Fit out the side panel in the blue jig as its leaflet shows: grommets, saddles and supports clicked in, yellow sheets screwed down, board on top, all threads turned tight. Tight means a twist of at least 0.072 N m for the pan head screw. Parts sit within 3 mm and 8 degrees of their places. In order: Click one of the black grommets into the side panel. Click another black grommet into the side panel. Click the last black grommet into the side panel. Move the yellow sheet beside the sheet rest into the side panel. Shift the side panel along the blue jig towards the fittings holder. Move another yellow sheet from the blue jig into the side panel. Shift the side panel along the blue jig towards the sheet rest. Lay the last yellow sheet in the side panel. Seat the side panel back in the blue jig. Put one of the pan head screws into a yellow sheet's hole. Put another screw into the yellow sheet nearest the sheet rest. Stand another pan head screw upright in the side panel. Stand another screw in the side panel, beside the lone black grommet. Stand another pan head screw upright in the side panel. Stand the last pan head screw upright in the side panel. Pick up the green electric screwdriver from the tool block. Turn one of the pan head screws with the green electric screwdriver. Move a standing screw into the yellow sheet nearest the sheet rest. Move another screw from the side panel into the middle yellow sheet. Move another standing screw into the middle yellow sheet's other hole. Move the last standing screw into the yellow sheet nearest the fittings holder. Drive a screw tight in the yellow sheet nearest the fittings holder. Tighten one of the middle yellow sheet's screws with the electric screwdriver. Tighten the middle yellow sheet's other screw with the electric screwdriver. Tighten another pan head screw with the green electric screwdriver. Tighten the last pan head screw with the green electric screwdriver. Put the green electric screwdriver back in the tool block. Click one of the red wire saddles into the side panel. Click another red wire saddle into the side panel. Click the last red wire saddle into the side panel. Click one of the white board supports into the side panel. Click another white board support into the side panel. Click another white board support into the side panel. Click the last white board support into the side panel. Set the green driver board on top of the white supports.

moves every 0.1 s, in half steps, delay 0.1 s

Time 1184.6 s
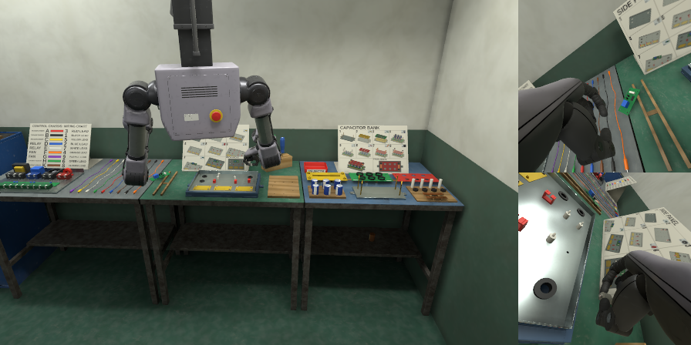C524 R491690702502597524409492540001t515534608i522554610m505545563r488543556l472540551e515640603 L348651656500600499519500402009t515471608i522437610m505456574r489460566l473462560e371643565

R571498450500534500500
R570504446500534500500
R571508442500536500500
R570512438500534500500
R569518435500534500500
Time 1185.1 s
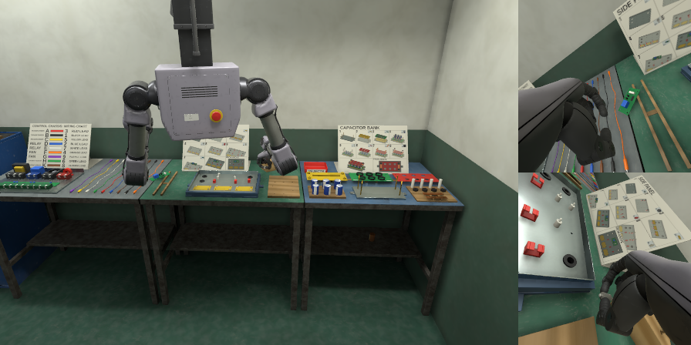C524 R511690688510597522428492569000t514534608i522554610m505545563r488543556l472540551e532639582 L348651656500600499519500402009t515471608i522437610m505456574r489460566l473462560e371643565

R566524430500534500500
R558532428501530498500
R549540430501526498500
R529542454500516500500
R511540480
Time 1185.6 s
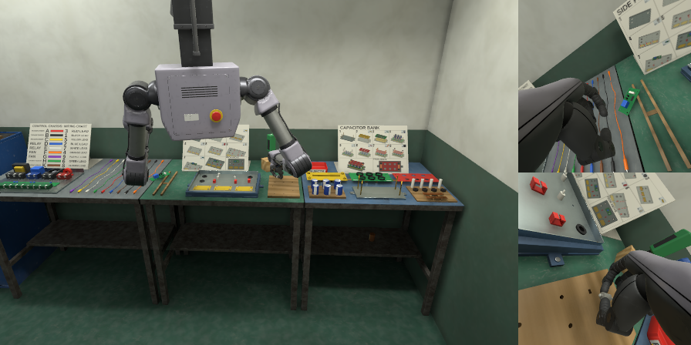C524 R528697669516597518451492587000t514534608i522554610m505545563r488543556l472540551e542632562 L348651656500600499519500402009t515471608i522437610m505456574r489460566l473462560e371643565

R503530497t502506498i499493496m500501499l500501499
R500520500501500498500t502503499i500495497
hold
Rm500500501r500500501l500500501
hold
